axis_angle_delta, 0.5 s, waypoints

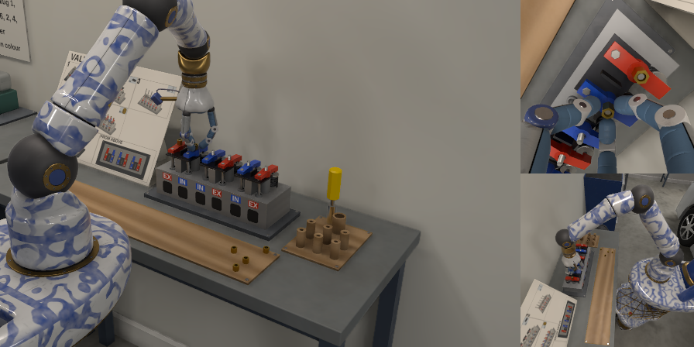R 567 65 146, 0 -1 -100, 99 13 0, 17, tips 0 -17 147, 15 8 146, -14 8 146. Base. Camera -567 -798 737, 78 46 -43, 52 -85 4

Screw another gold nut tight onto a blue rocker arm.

position: 0.0 0.0 0.0; rotation: 0.00 0.00 1.00 65.8; thumb: 0.0 0.0 0.0; index: -0.1 -0.1 0.0; middle: 0.0 0.0 0.0
base: 0.0 0.0 0.0
